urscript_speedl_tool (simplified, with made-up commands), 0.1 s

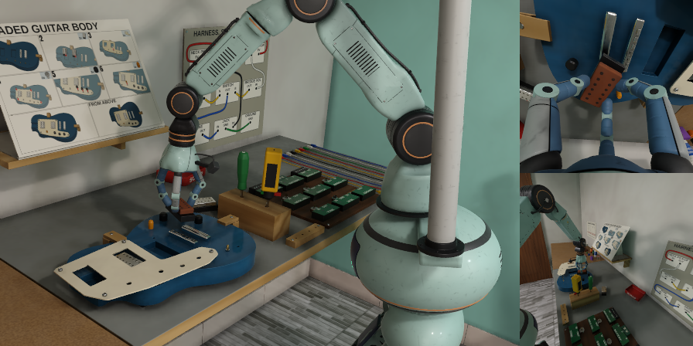R -155 559 1273, -5 100 -1, -84 -5 -54, 37, tips 0 -35 147, 19 12 145, -18 12 145. Base. Camera 626, 3 34 94, 100 -7 0

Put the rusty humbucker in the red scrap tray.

speedl(in_tool([-0.192, -0.147, -0.004, -0.02, -0.05, 0.68]), a=5)
rq_move(216)
set_thumb([0.000, 0.000, 0.000])
set_index([0.000, 0.000, 0.000])
set_middle([0.000, 0.000, 0.000])
set_base([0.000, 0.000, 0.00])
